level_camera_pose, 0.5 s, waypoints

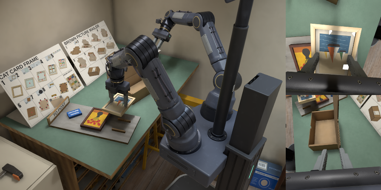R 69 725 1504, -48 71 -51, -73 0 69, 30. L -121 802 1059, 1 100 0, 89 0 -45, 70. Base. Camera 1803, 0 58 81, 100 0 0
R517681626452571449427500569030 L470700515501600500589500455070 B500500500

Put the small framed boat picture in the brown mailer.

L469701545501600501575500433071
